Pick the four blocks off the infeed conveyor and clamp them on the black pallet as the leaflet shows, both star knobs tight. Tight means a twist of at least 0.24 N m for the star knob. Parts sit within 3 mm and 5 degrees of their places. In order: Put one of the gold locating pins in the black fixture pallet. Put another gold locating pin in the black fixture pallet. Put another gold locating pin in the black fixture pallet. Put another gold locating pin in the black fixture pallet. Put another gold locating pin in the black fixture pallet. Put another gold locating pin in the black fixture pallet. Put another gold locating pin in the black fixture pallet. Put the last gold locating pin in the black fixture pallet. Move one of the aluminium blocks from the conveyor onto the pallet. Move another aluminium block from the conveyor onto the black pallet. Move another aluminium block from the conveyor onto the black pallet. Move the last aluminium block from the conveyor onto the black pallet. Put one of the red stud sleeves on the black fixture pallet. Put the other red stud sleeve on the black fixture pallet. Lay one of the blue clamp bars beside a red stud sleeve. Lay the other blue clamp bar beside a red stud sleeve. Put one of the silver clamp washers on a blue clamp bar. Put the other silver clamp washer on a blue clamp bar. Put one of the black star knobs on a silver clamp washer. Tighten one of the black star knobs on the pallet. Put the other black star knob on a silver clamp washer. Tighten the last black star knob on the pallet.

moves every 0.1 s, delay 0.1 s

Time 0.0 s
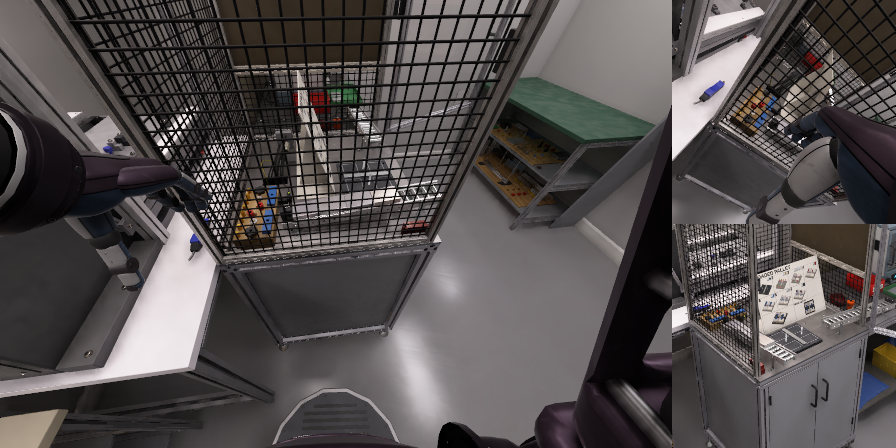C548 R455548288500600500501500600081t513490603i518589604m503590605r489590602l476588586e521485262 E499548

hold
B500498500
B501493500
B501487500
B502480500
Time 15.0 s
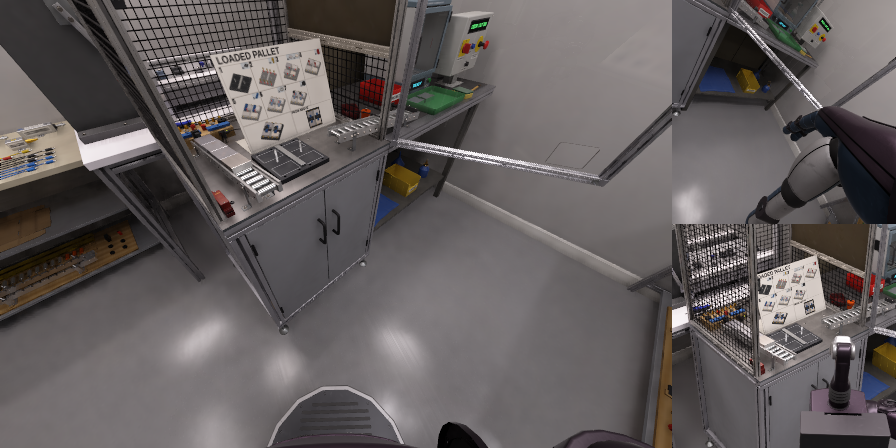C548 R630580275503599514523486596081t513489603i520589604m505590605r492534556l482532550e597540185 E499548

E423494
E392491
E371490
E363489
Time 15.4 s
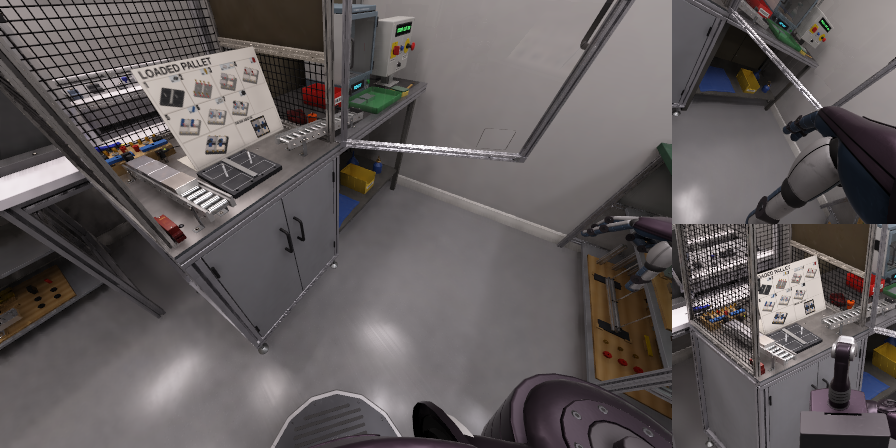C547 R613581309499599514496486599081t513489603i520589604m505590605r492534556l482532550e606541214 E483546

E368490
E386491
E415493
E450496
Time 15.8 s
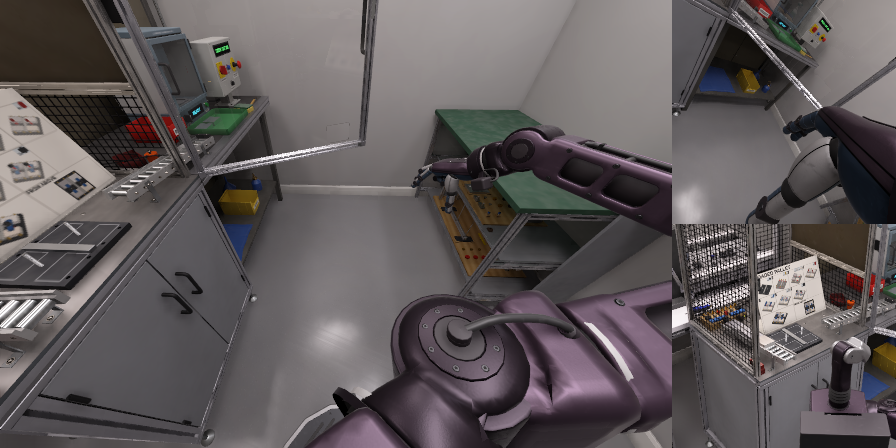C544 R551582357491599511443486581081t513489603i520589604m505590605r492534556l482532550e597541274 E450544

hold
hold
hold
hold
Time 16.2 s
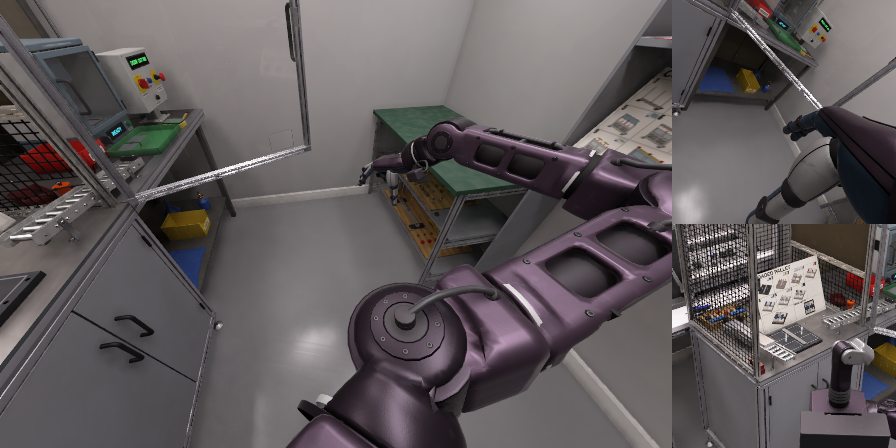C544 R529582364490599510430486570081t513489603i520589604m505590605r492534556l482532550e588542290 E440543

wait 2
B500500501
B502500506
B506499515
B510498526
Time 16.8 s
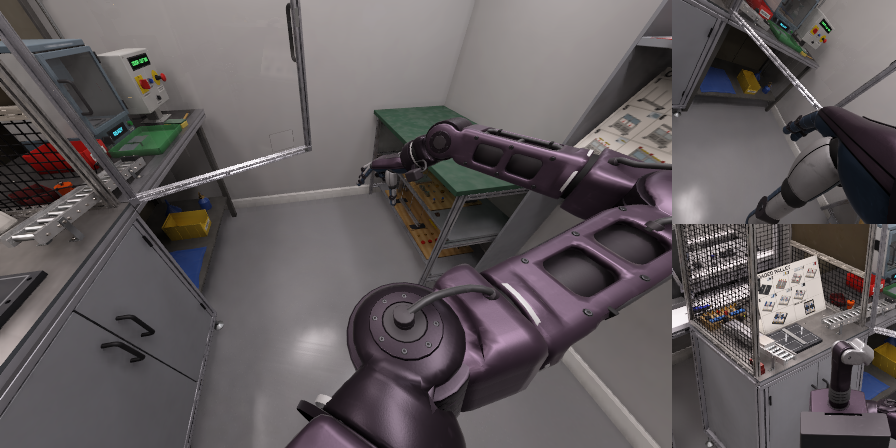C543 R528582364489599510430486570081t513489603i520589604m505590605r492534556l482532550e588542290 E440543

B514497537
B518497546
B521497554
B524496561
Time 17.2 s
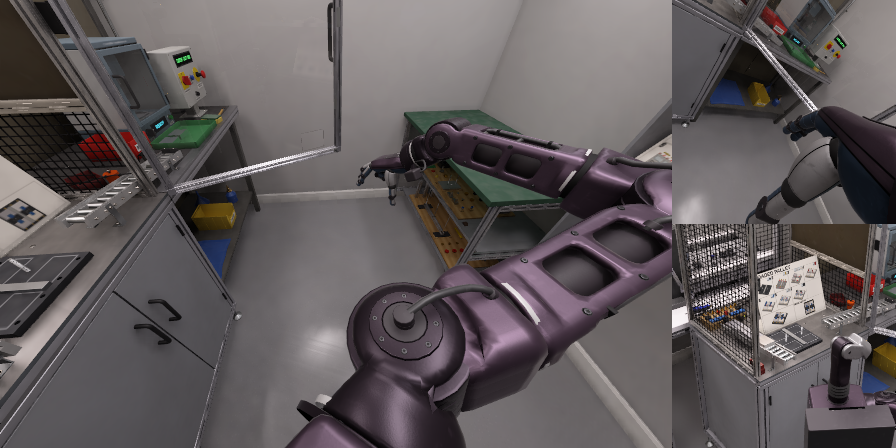C544 R528582364490599510430486570081t513489603i520589604m505590605r492534556l482532550e590542288 E440543

B526496567
B528496572
B529496575
B531496578
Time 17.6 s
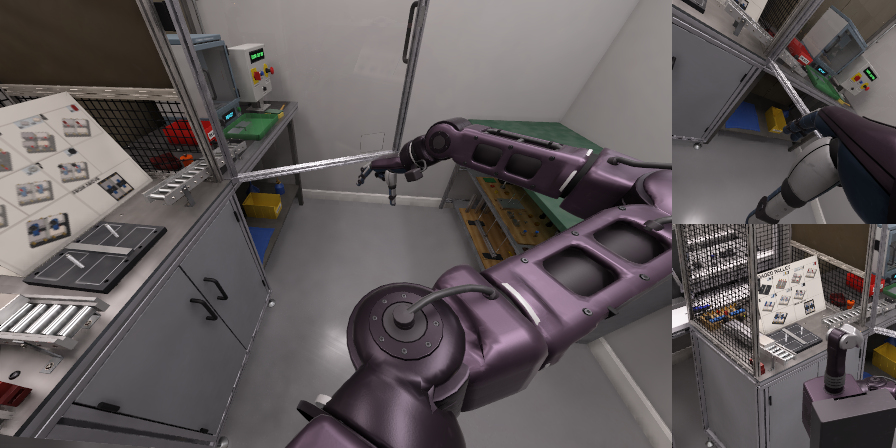C544 R528582364490599510430486570081t513489603i520589604m505590605r492534556l482532550e591542286 E440543

B531496579
B530496578
B529496575
B528496573
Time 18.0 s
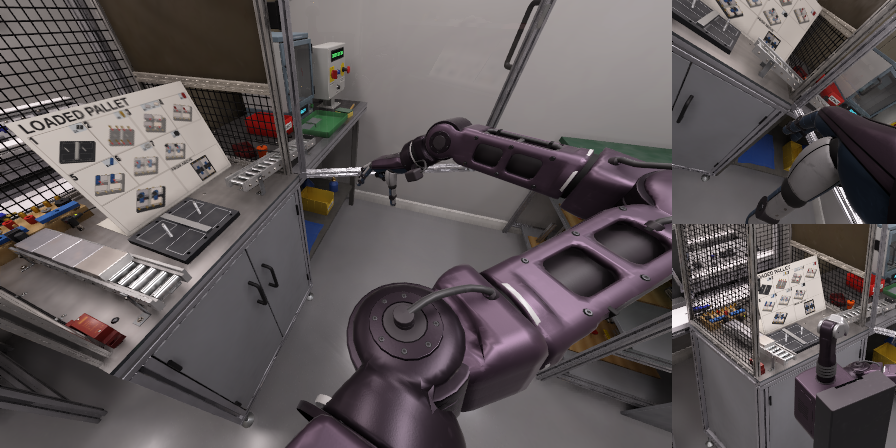C544 R528582364490599510430486570081t513489603i520589604m505590605r492534556l482532550e591542286 E440543

B526496568
B524496561
B521496554
B518497546
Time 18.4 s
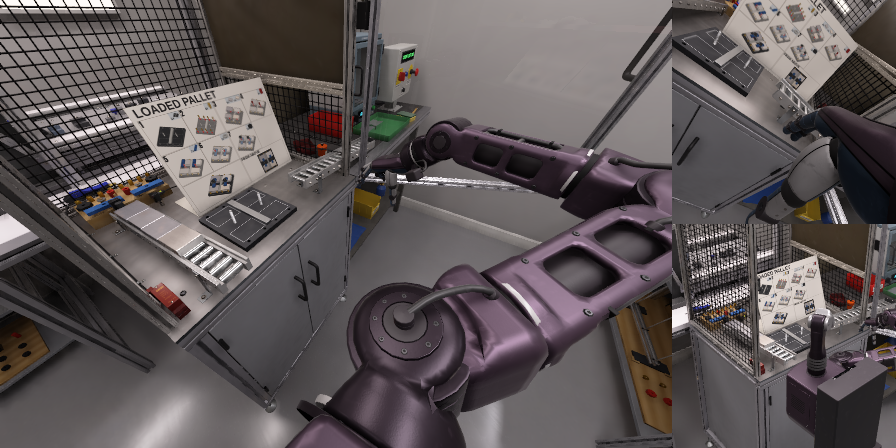C544 R528582364490599510430486570081t513489603i520589604m505590605r492534556l482532550e590542287 E440543

B514498537
B510498527
B506499517
hold
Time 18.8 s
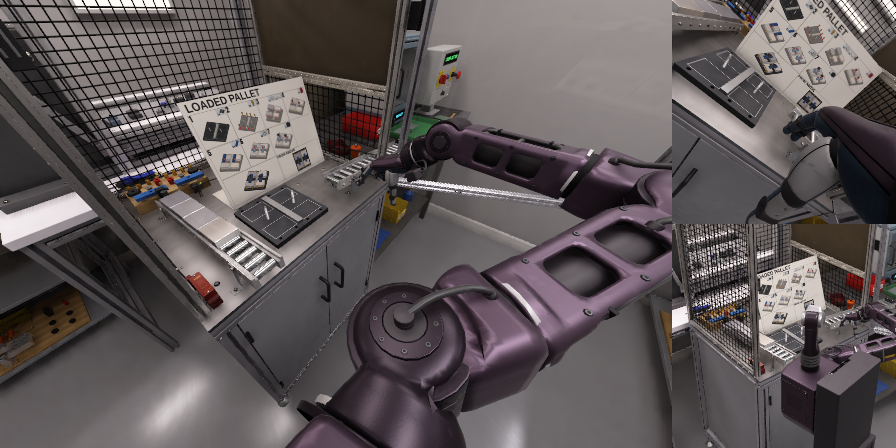C544 R528582364490599510430486570081t513489603i520589604m505590605r492534556l482532550e589542289 E440543

hold
hold
hold
hold
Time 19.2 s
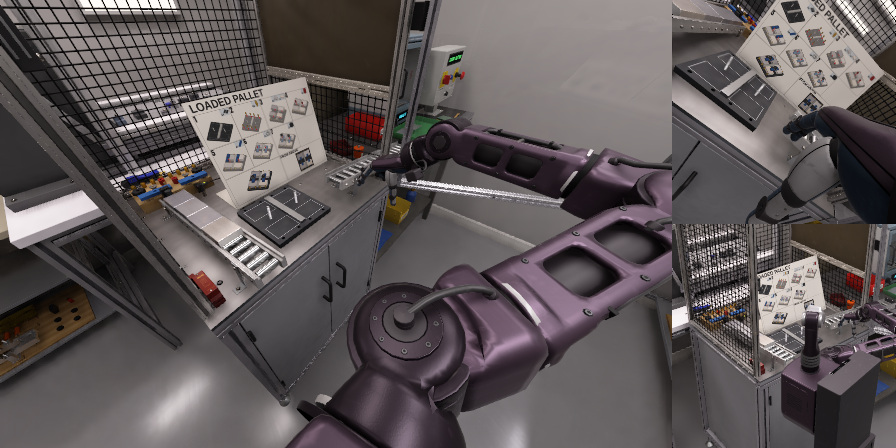C544 R528582364490599510430486570081t513489603i520589604m505590605r492534556l482532550e588542290 E440543

hold
B500499503
B501496510
B503492521
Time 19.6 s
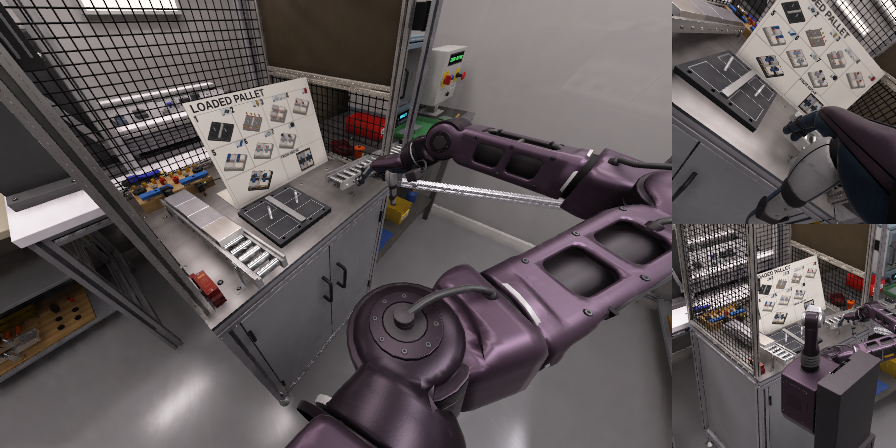C543 R528582364490599510430486570081t513489603i520589604m505590605r492534556l482532550e588542290 E440543

B505488533
B507485543
B508481552
B509478561
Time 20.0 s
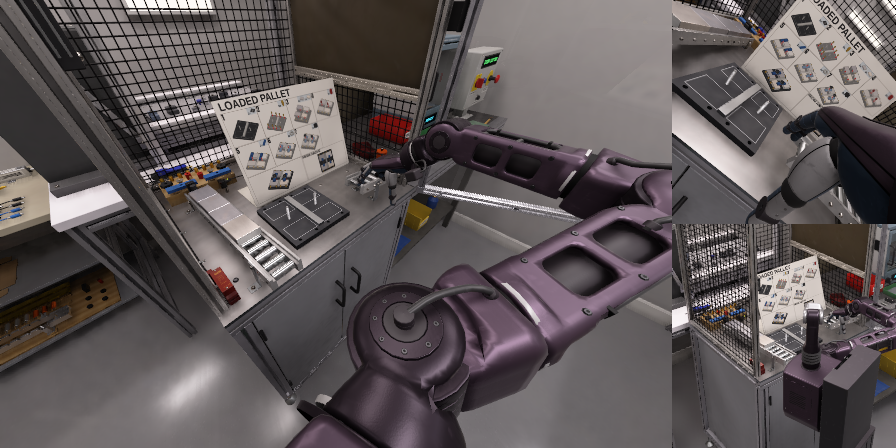C544 R528582364490599510430486570081t513489603i520589604m505590605r492534556l482532550e589542288 E440543

B510476567
B511475571
B511474575
B512473577
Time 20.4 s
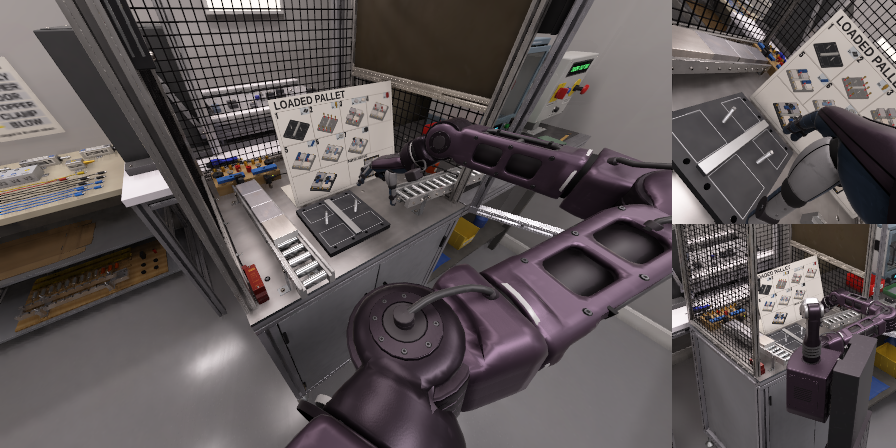C544 R528582364490599510430486570081t513489603i520589604m505590605r492534556l482532550e588542290 E440543

B512473576
B512473575
B511475571
B510477566
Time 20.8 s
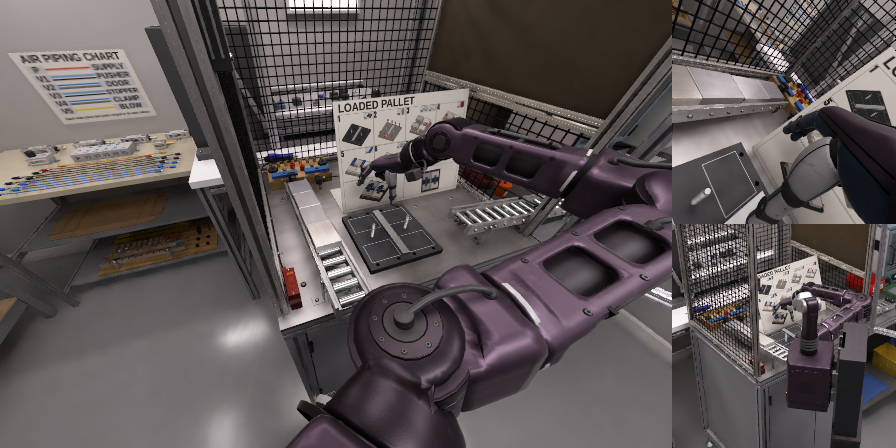C544 R528582364490599510430486570081t513489603i520589604m505590605r492534556l482532550e589542286 E440543

B508479559
B507482551
B506485542
B505488532
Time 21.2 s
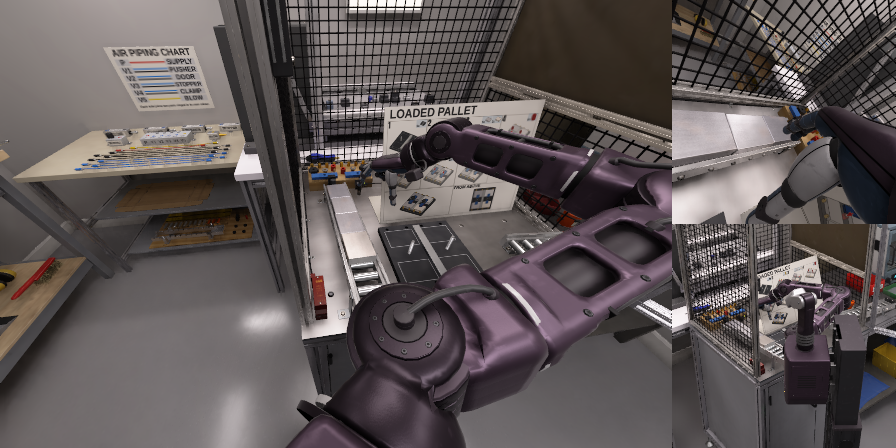C544 R528582364490599510430486570081t513489603i520589604m505590605r492534556l482532550e589542287 E440543

B503492521
B501497509
hold
hold
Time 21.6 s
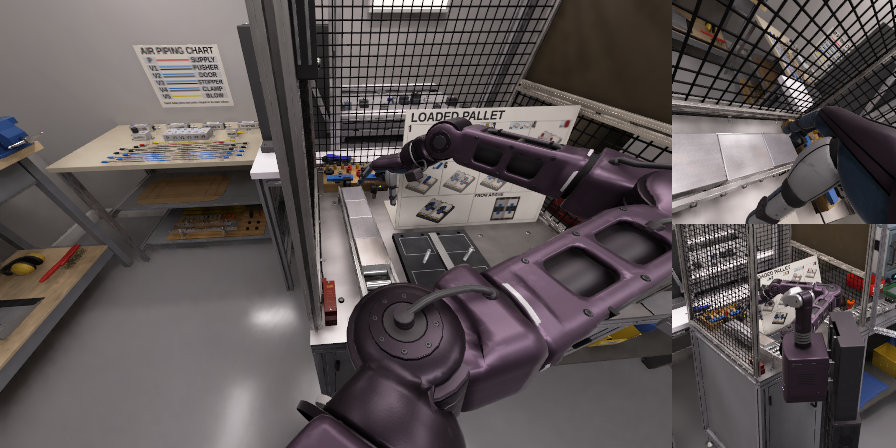C544 R528582363490599510430486570081t513489603i520589604m505590605r492534556l482532550e588542289 E440543

hold
hold
hold
hold
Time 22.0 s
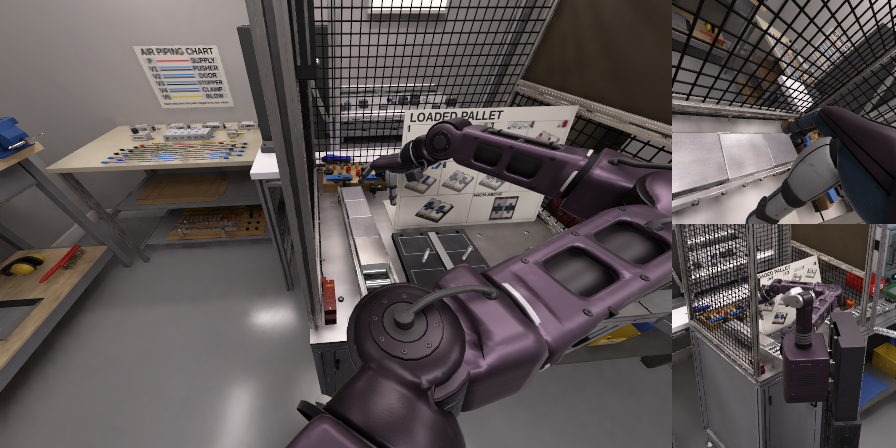C544 R528582364490599510430486570081t513489603i520589604m505590605r492534556l482532550e588542290 E440543

hold
R493501511500504500500t500509501i500488501m500490500
R487503524500509500500t500512501i500485501m500488500
R481505534500514499500t500513501i500487500m500488500
R479505541500517499500t500512500i500489500m500488500
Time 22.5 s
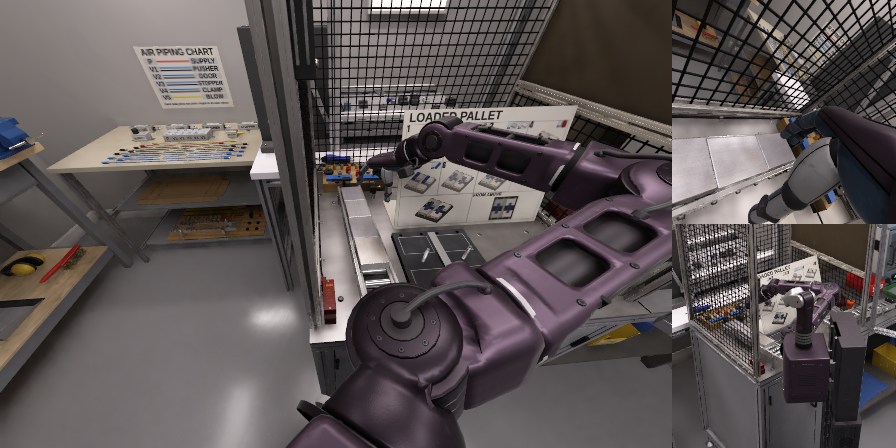C544 R525583371491599510436486576066t513499605i520576605m505580605r492534556l482532550e583538299 E440543

R479504543501517500500t500512500i500488500m500488500
R481504544501517500500t500512500i500488500m500488500
R484503544501518500500t500511500i500488500m500488500
R488502545501518500500t500510500i500495500m500489500
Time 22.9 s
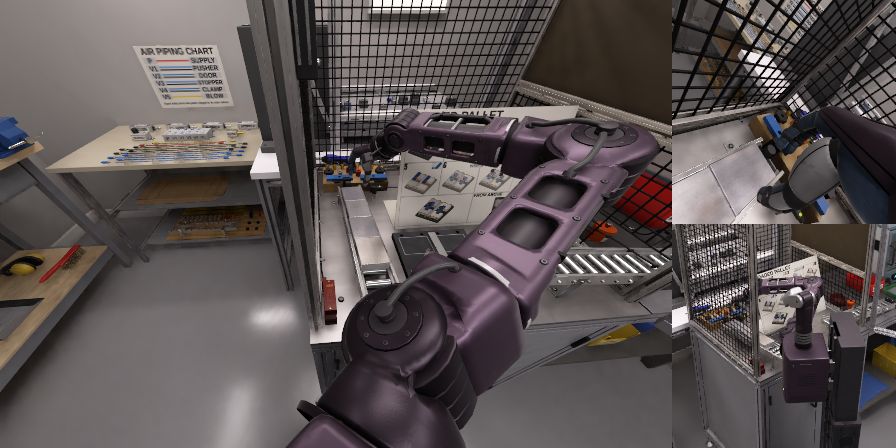C544 R519585388494599511454487588041t513511605i520564605m505567605r492534556l482532550e575537311 E440543

R492502545501518500500t500508500i500495500m500495500
R496501543502518500500t500503500m500496500
R501500536503518499500i500498500
R507500529503518499500t500506499i500496499m500495499r500500499l501501499
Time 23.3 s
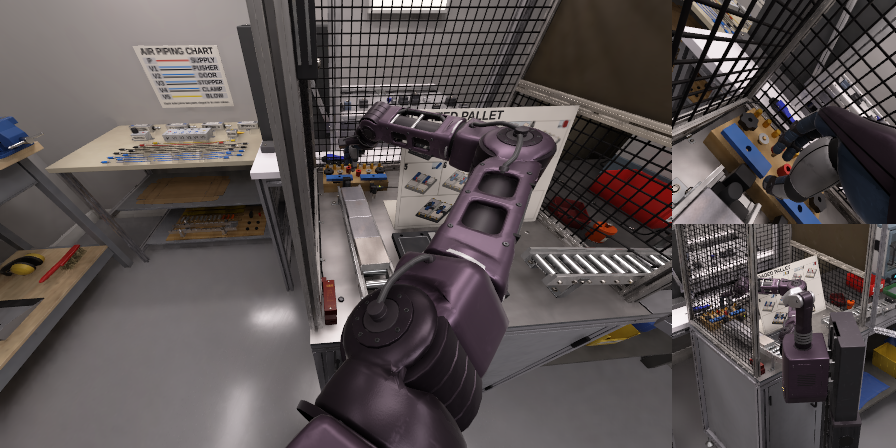C544 R516586407496599513479486597023t513521605i520556605m505558605r492534556l482532550e564544325 E440543

R511499524504518499500t500501500i500499500m500499500r500501500l501501500
R515499520505518499500t500501500i500501500r500501500
R518499517505517499500r500500501
R519499514506517499500i500501500
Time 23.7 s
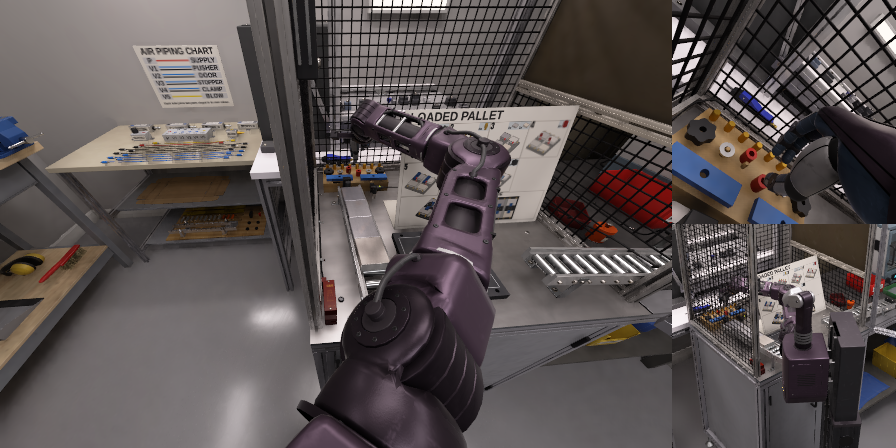C544 R521586419501598518505482598019t513523604i520555605m505555605r492534556l482533550e557550331 E440543

R519499512506517499500
R518498511505516499500r500500499
R514499508504512499500
R510499505503508499500
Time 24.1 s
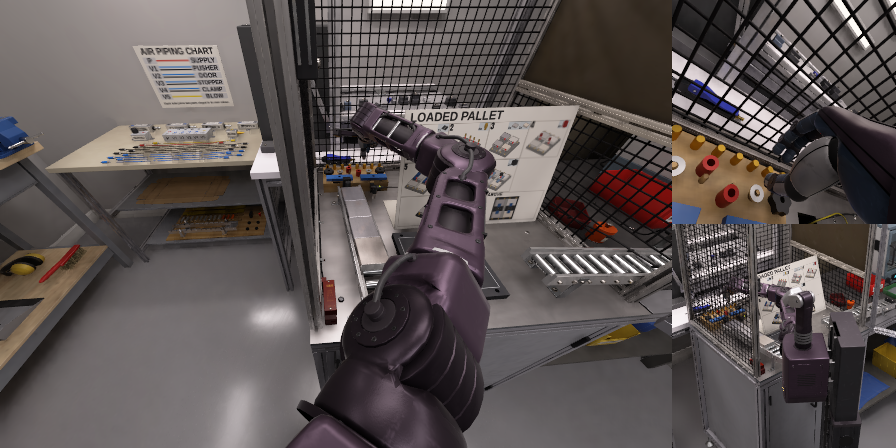C544 R530586425508597524529475592020t513523605i520556605m505555605r492534556l482533550e554553333 E440543

R505499502501504500500
hold
hold
hold
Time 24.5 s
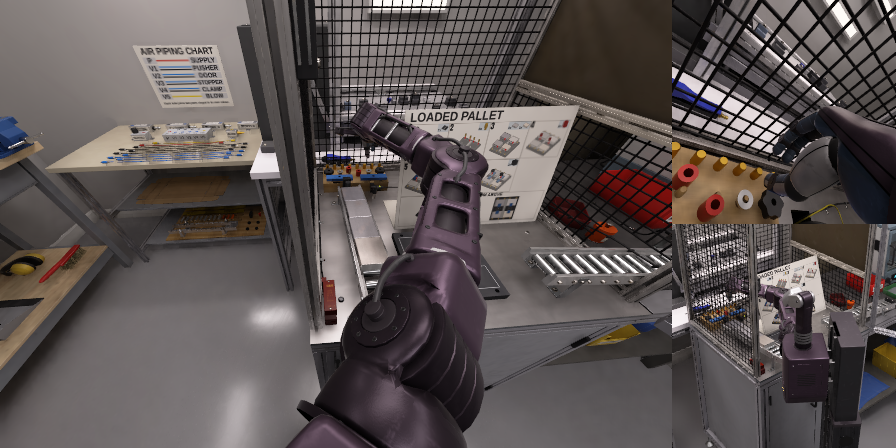C544 R533586426510596525536473589020t513523605i520556605m505555605r492534555l482533550e553554334 E440543

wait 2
R500499499
hold
R500499499
R500499499
hold
R500500499500501500500
R504502501500504500500
R508506503500508499500
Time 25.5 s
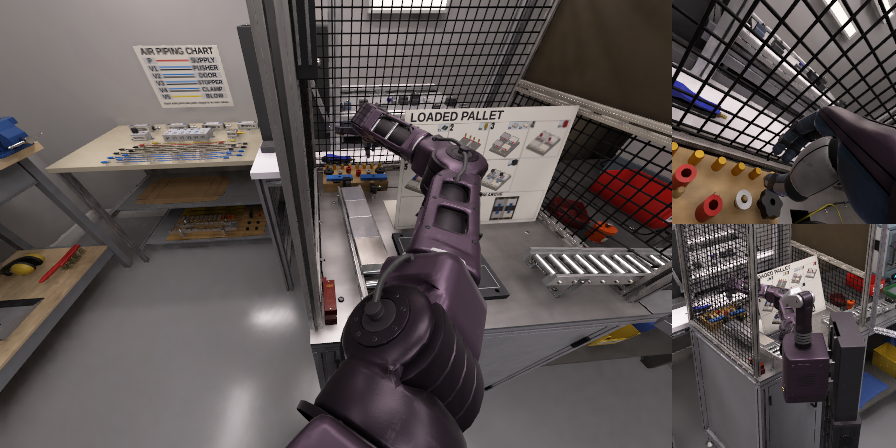C544 R533586426510596525537473589020t513523605i520556605m505555605r492534555l482533550e553554334 E440543

R512509505500512499500
R514512507501515500500
R515512507501515500500
R514511506500514499500
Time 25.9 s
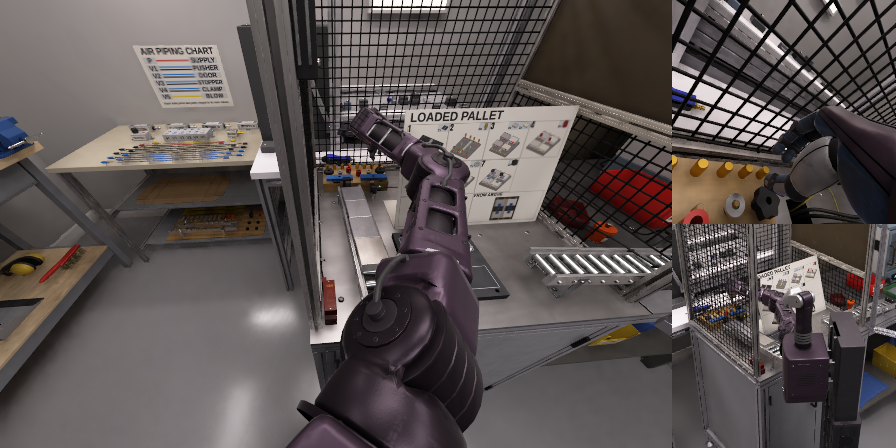C544 R539590429515596523553473580020t513523605i520556605m505555605r492534555l482533550e548558336 E440543

R511509504500511499500
R507507502500508499500
hold
R500500499501501500500
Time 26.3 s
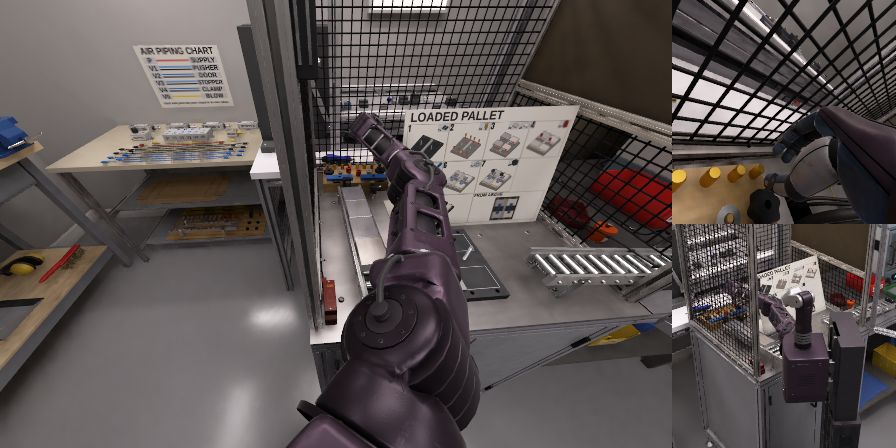C544 R544594431518596520564473572020t513523605i520556605m505555605r492534555l482533550e540562339 E440543

hold
hold
R501504503t500501500i500499500m500499500
R503509507t500505499i500498500m500497499l500500499
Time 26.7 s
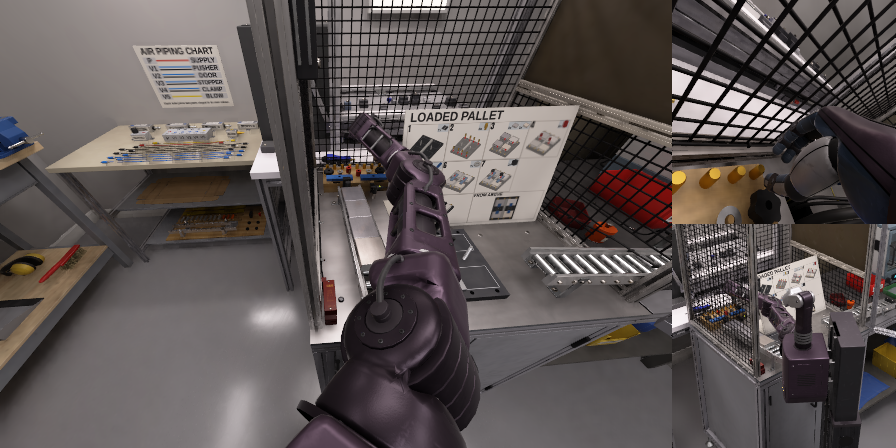C544 R544594431519596521564472572020t513523605i520556605m505555605r492534555l482533550e540563339 E440543

R502511505t500502500i500498500m500498500l500499500
R500509501t500504499m500498499
R500509499500501500500t500499500m500501500
R500508499i500499500m500500501
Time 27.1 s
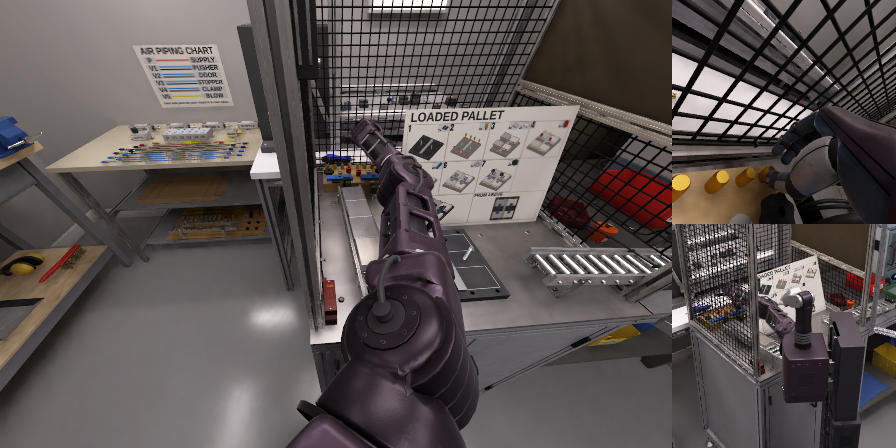C544 R545599434519596521564472572014t513527604i520554605m505553605r492534555l482532550e536565340 E440543

R500505499500500500500m500500501
R500501498
hold
hold
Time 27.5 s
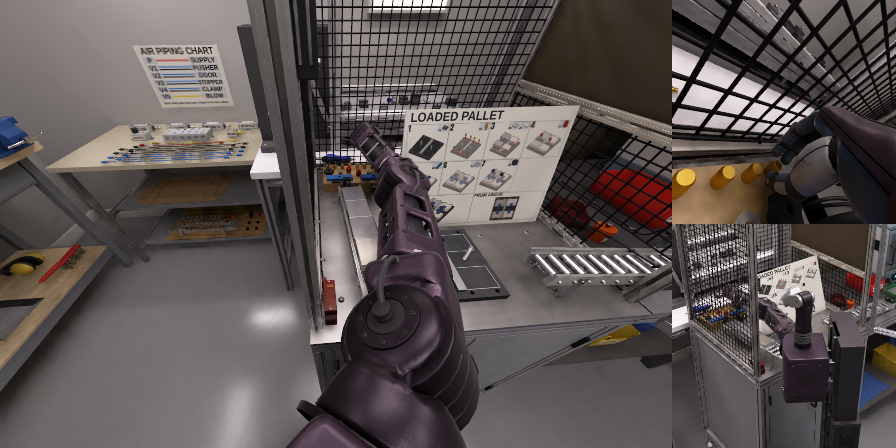C544 R545601434519596520564472571015t513525604i520553605m505553606r492534555l482532550e534566340 E440543

R499499498
hold
R499499498
R499499497
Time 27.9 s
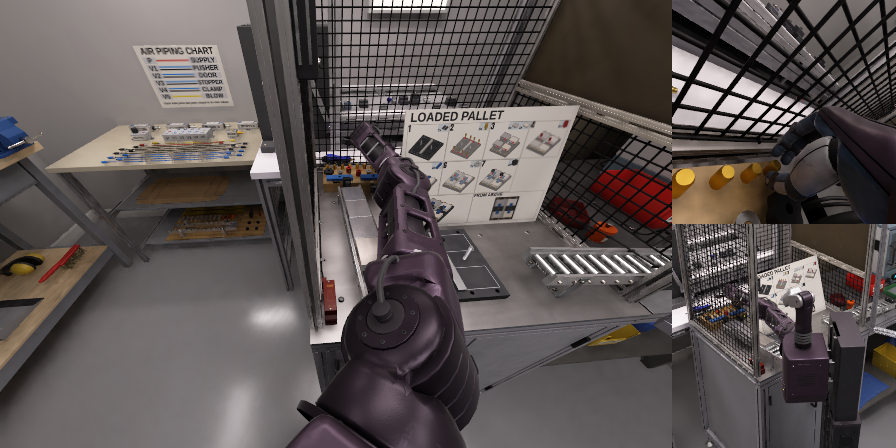C544 R545601434519596520564472571015t513525604i520553605m505553606r492534555l482532550e534566340 E440543

R499499497
hold
hold
Rt500504500i500495500m500494499
hold
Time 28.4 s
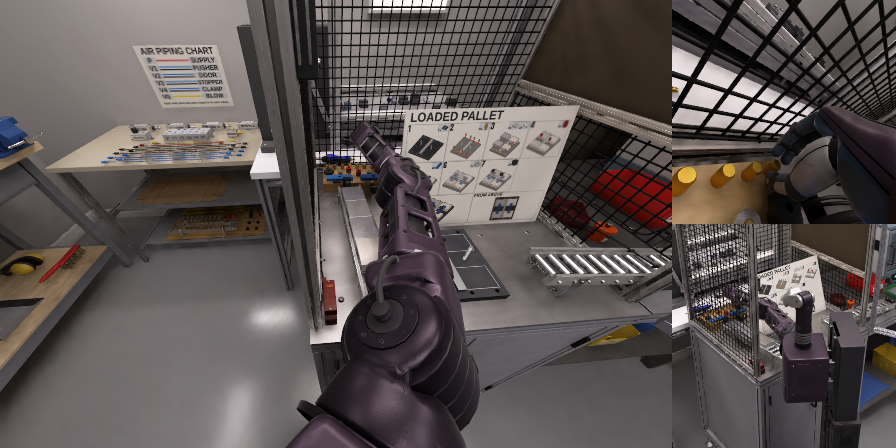C544 R545601434518596520564472571015t513525604i520553605m505553606r492534555l482532550e535565340 E440543

Rt500504500i500495500m500494500
Rt500499500i500495500m500495500
Ri500499500m500495500
Rt500503499i500498499m500499499
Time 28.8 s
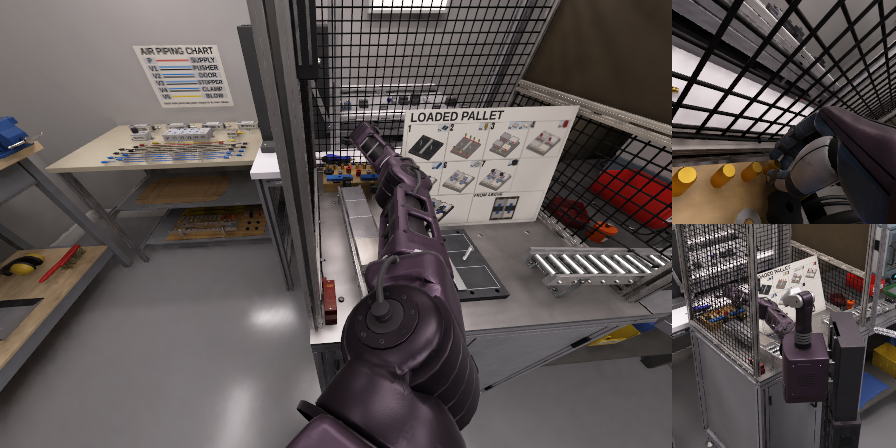C544 R545601434518596520564472571007t513526604i520547606m505545605r492534555l482532550e535565340 E440543

Rt501509498i499497499m500499499r500500499l500501499
Rm500500499r500500497l501500498
Ri499497499m500499499
Rt501506499i499496498m500498499l500500498
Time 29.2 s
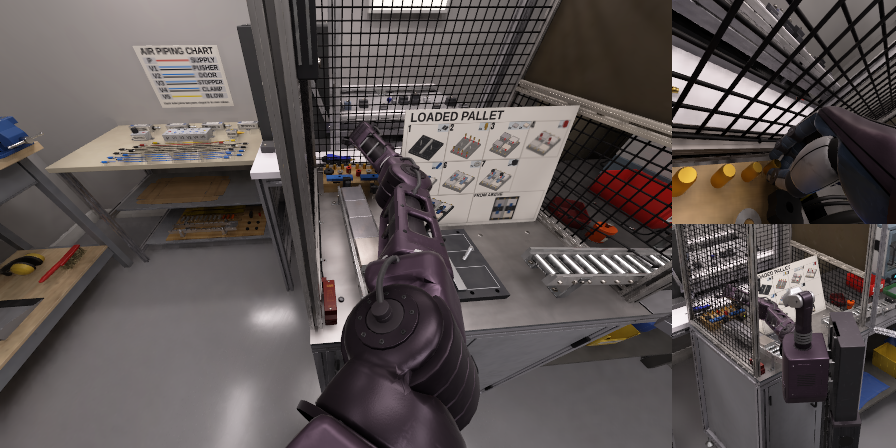C544 R545601434518596520564473571005t513529604i520548606m505545605r492534553l482533549e535566340 E440543

Ri499495498r500500498l500500498
Rr500500498l500500498
hold
Rt501507498r500501498l500501498
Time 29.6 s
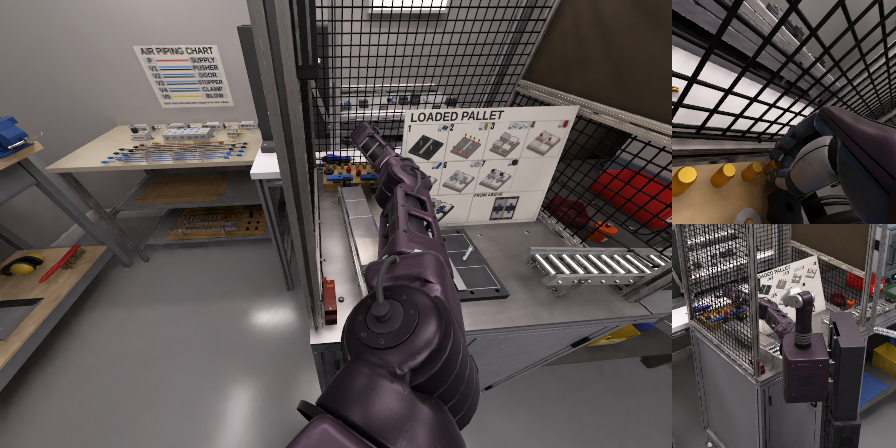C544 R545601434518596520564473571005t513529605i520548605m505545605r492534550l482533545e535566340 E440543

hold
hold
R501499499r500501499l500501499
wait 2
Rt501509497r500501499
